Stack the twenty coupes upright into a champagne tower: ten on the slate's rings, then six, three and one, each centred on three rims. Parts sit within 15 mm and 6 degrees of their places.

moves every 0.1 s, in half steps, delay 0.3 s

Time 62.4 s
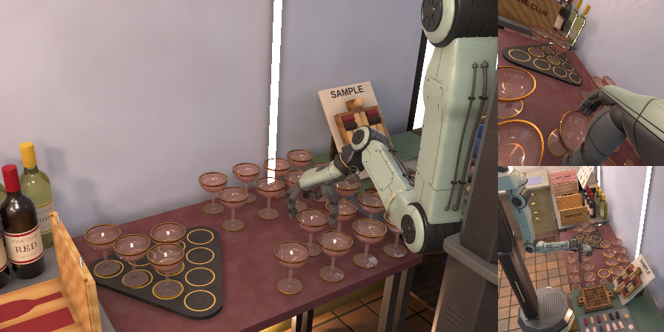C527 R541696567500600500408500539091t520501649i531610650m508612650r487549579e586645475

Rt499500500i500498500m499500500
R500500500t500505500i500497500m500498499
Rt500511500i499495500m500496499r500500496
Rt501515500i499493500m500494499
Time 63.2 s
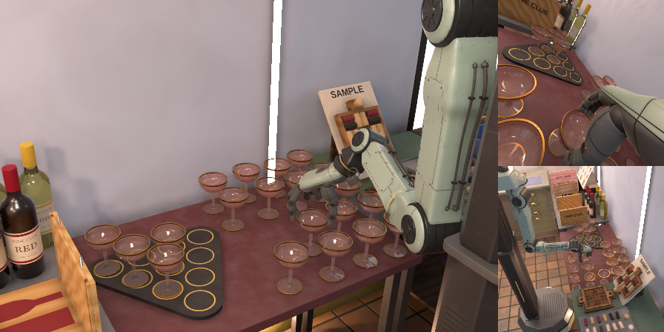C527 R541696567500600500408500539078t520508649i531605650m508604649r487549576e586645475

R496472499500502500500i500492500r500501497
R479460495500512500500
R457458492500522500500r500501497
R433468488500526500500
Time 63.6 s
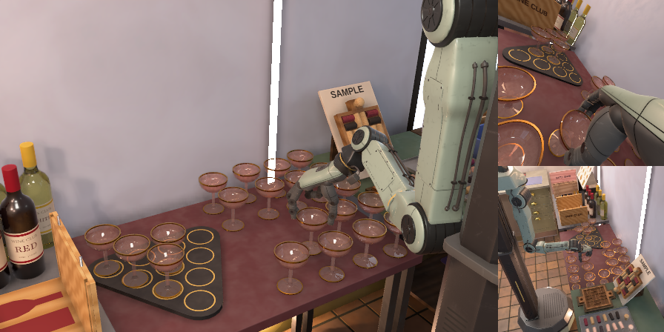C527 R541694567500600500408500539078t520507649i531604650m508604650r487549572e586645475

R417480486500528500500r500501498
R413490483500528500500
R413494483502528502500
R416496482502528502500
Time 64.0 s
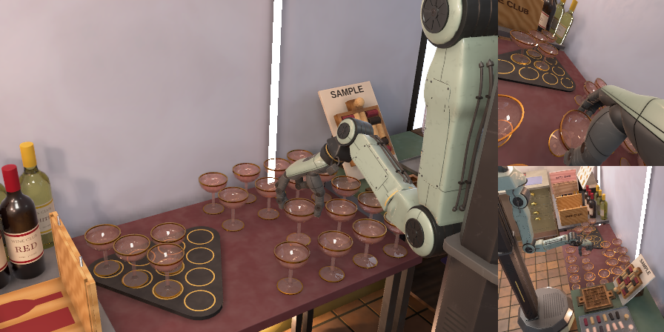C527 R530687564501600500416501554078t520507649i531604650m508604650r487550569e588645474

R417496476500526502500
R418496468500526502500
R419498462500528502500
R419498456500528502500
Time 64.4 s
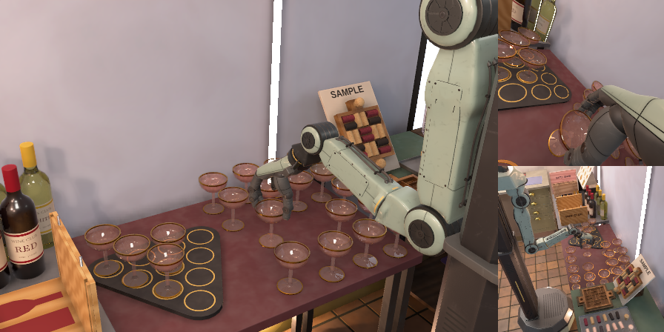C527 R511686560501600500429501571078t520507649i531604650m508604650r487551568e589645477

R422496450500528502500
R423496444500530502500
R424498440500530500500
R428500439498530500500
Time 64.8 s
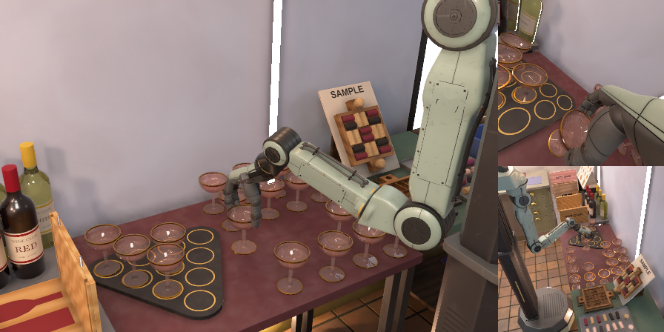C527 R493685551500600500446500584078t520507649i531604650m508604650r487551568e585645482

R437502444498530502500
R448506454500530502500
R464510469500522500500
R480512483498510500500
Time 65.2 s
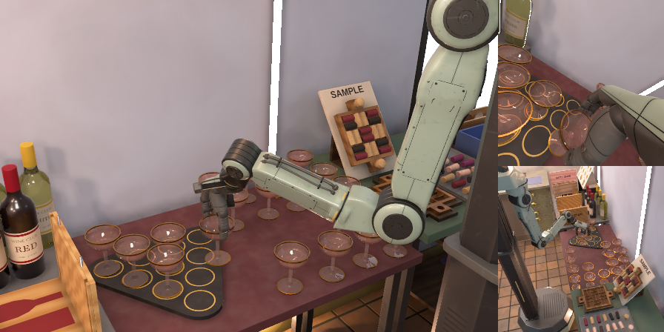C527 R476685538500600500467500594078t520507649i531604650m508604650r487551568e573644486

R491510493
hold
hold
hold
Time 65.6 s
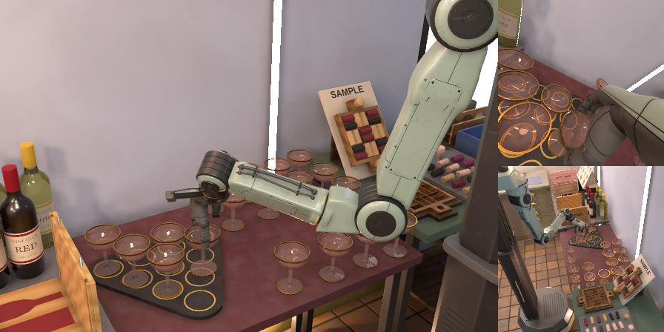C527 R469688532500600500480500598078t520507649i531604650m508604650r487551568e563643486

R498510500
R496522499
R494522499
R496516499
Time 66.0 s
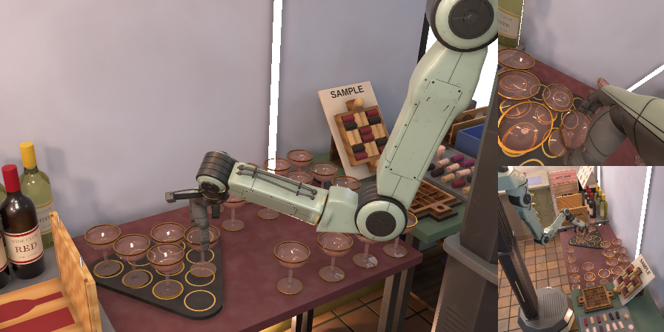C527 R469688532500600500480500598078t520507649i531604650m508604650r487551568e563642486

R498510500
R500506500500502500500t501511500i499494500m500495500r500501499
R500502500t500504500i500498500m500498500r500501500
Rt500499500i500501500m500501500r500499500
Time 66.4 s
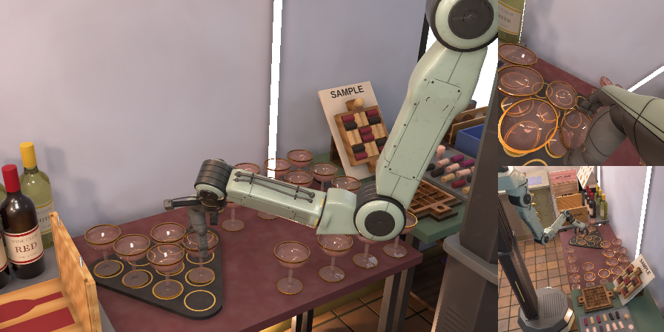C527 R468693532500600500480500598078t520507649i531604650m508604650r487551568e563642486

Rr500499501
Ri500501500m500501500
Rt500499500i500501500m500501500
Rt500498500i500503500m500503500
Rt500498500
R500498502i500501500
R500486500
R504470503t500498500i500501500m500502500
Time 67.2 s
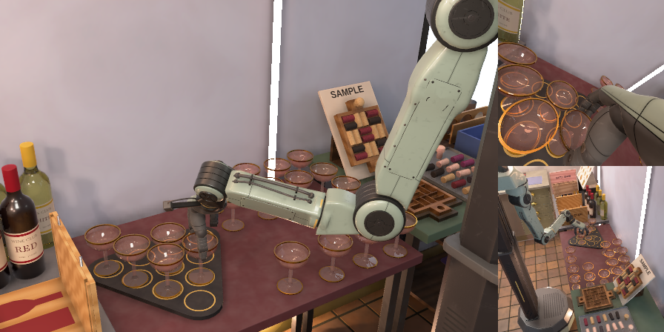C527 R468693532500600500481500598083t520504649i532607650m508606650r487551568e562642486

R520462517500494500500t500496500i500505500m500505500r500499505
R542464534500490500500i499505500m500505500r500498507
R562474549500488500500r500498508
R574484559500488500500r500499506
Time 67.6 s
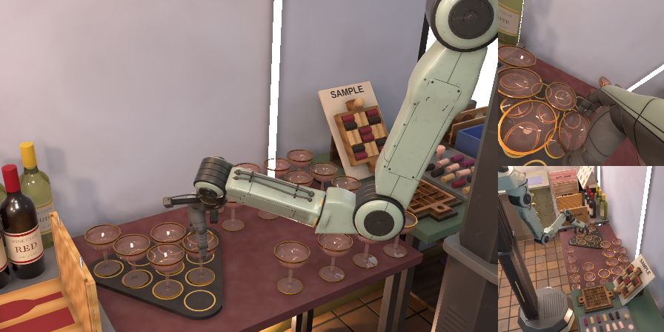C527 R468690532500600500481500598087t520503649i532608650m508608650r487551568e562642486

R580494564500488500500
R580498564502488500500r500500502
R580500560502488500500
R582502558500488500500
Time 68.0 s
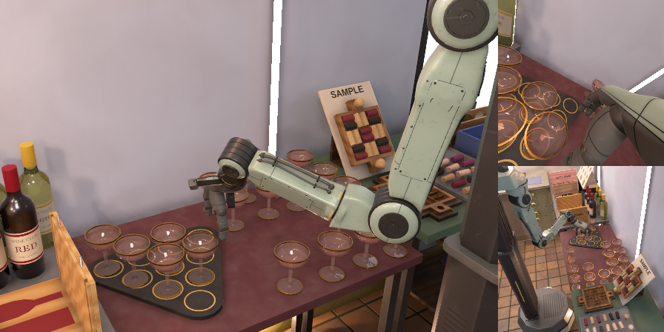C527 R481684542500600500472500596095t519499649i531613650m508613650r487548577e573644486

R587502557500488500500
R589502553502490500500
R590502547502490498500
R589502543502488498500
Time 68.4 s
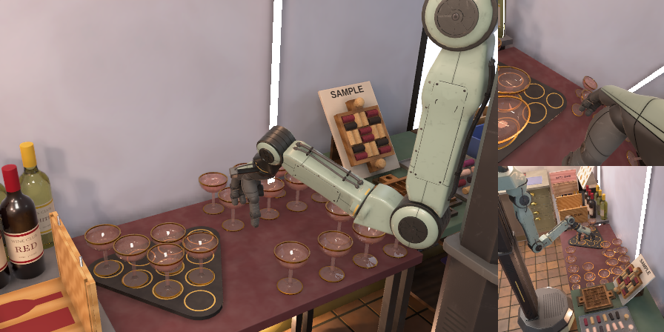C527 R499684556500600499463501593095t519499649i531613650m508613650r487548579e584645483

R589502539502488498500
R590502535500490498500
R590502531500490498500
R591502527502488498500
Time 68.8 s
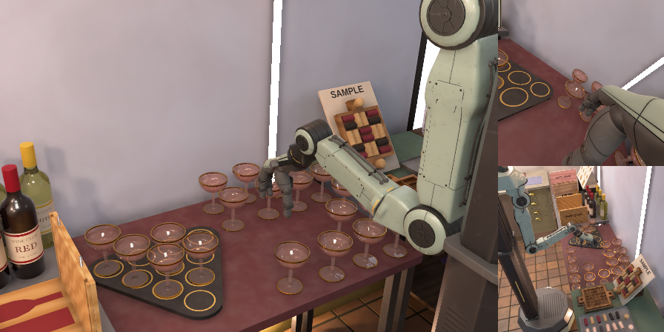C527 R519684567499600499454500589095t519499649i531613650m508613650r487548579e589645477

R591504525500488498500
R592506523500488498500
R585508525500488498500
R576510521500488498500
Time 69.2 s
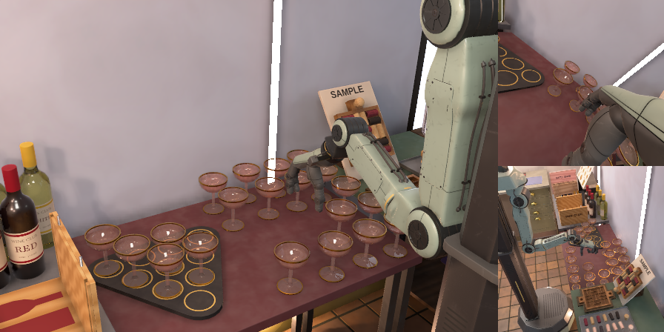C527 R539685574499600500447500585095t519499649i531613650m508613650r487548579e589644472

R558512517500490498500
R535514511
R518514505
hold
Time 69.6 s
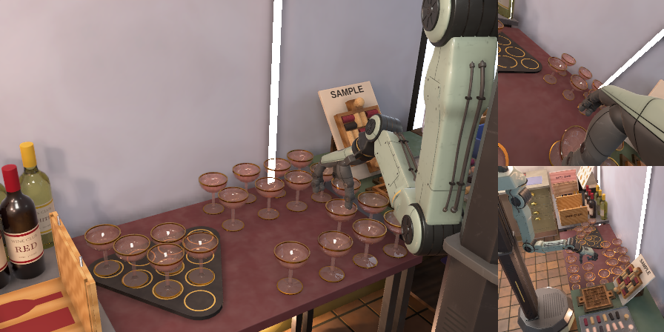C527 R558686579499600500439500579095t519499649i531613650m508613650r487548579e586645474

R500500500500498500500
hold
hold
R500516498
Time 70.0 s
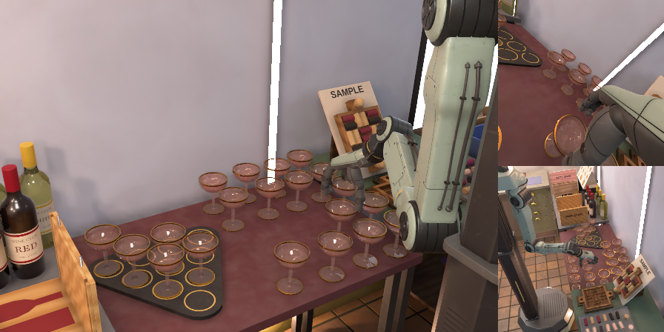C527 R563689581500600500437500578095t519499649i531613650m508613650r487548579e585645476

R500530498t500502500m500499500
R500534500t500503501
R500528500t500507501i500498500m500497500r500500498
R500518500t500503500r500500501
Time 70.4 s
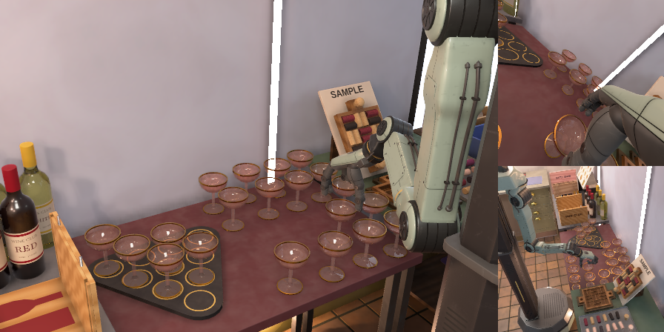C527 R563690581500600500436500577095t519499649i531613650m508613650r487548579e585645476

R500510500t500505500i500495500m500495500r500500501
Rt500506500i500493500m500492500
Rt500502500i500491500m500495500
Rt500497500i500501500m500500499
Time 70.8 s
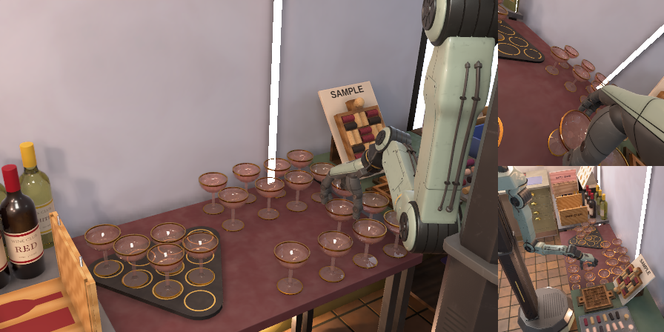C527 R563696581500600500436500577088t520504649i531611650m508611650r487548579e585645475

Rt500503500i500501500m500499500r500500499
Rt500510500i500499500m500496500r500500497
Rt500513500i500495500m500494500r500500496
R500496500m500494499r500500496
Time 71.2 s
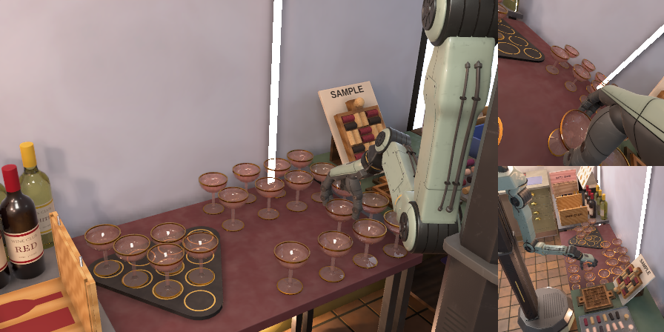C527 R563696581500600500436500577082t520505649i531606650m508606650r487548580e585645475

R500484500t500511500i500493500m500492499r500500497
R496468497r500500497
R481452489500492498500r500500497
R462444480500482498500r500501497
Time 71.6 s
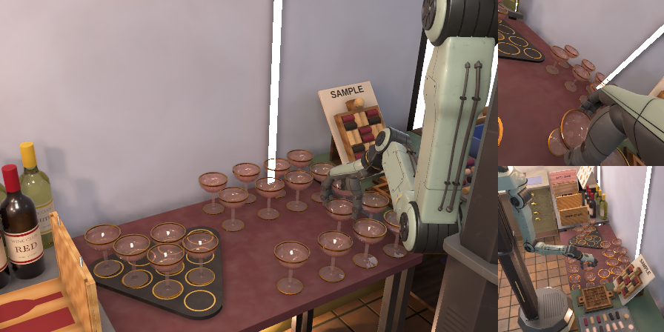C527 R563696581500600500436500577078t519508649i531606650m508605650r487548575e585645475

R438448469500476500500r500501497
R419456460498474502500
R412464455498476502500t501512499r500501497
R410466453500476502500
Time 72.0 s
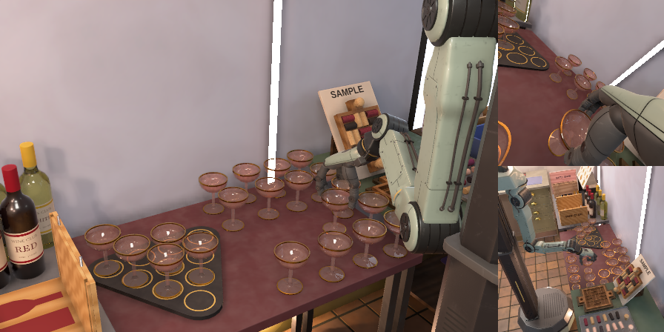C527 R557685578501600501430500571078t519508649i531605650m508605650r487549571e585645475

R410468453500476502500
R412468455498476502500t501512500r500502499
R410468455498474502500
R410468453500474502500
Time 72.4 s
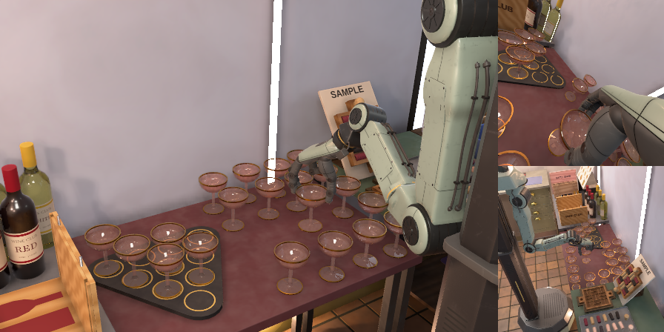C527 R538677567501600501418500557078t520508649i531605650m508605650r487550568e587645475

R412466449500476502500
R415466443498476502500
R420466436498476502500
R425468433498476502500
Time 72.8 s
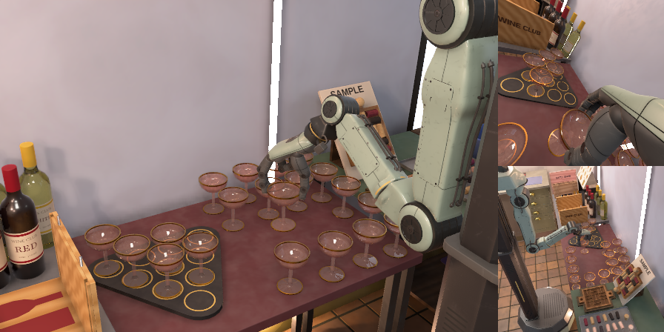C527 R518670557501600501408501540078t520508649i531605650m508605650r487552567e587645479

R427468429499476504500
R432468425499474504500
R434466424498474502500
R432466423498476502500
